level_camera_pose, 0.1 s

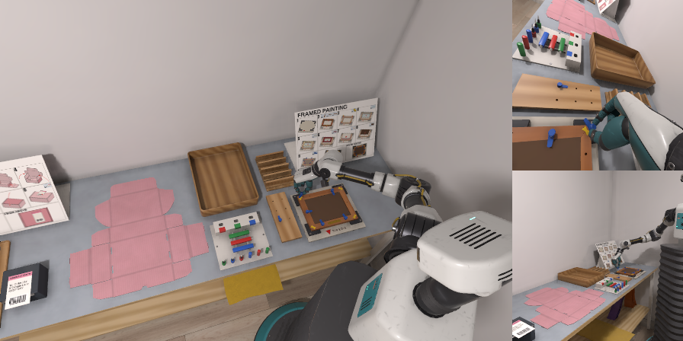R 272 1214 744, 9 99 -15, -97 12 19, 2, tips 15 33 124, 16 56 125, 6 45 62, -10 42 56, -22 42 51. Base. Camera 1292, 5 82 57, 100 -6 0
R568804436509599485403512519002t500500500i500500500m500500500r500500500l500500500 B500500500

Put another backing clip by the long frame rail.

R572803437516598486402514488000t501512496i502490496r499500501l501500500
